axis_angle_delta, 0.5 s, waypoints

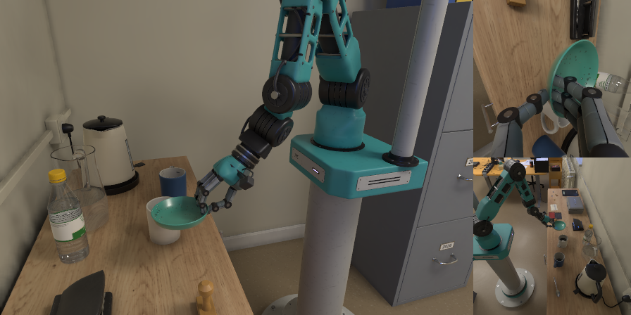R 476 201 137, 67 6 -74, 74 1 67, 0, tips 0 -10 120, 19 6 122, 0 2 122, -19 5 122. Camera 586 786 489, -27 -89 -37, -96 29 1

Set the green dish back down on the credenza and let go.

position: -0.8 1.5 -7.9; rotation: -0.05 -0.17 0.98 22.1; thumb: 0.0 2.5 -1.6; index: 0.0 -1.7 -0.9; middle: 0.0 -1.0 -0.6; ring: 0.0 -1.4 -0.8
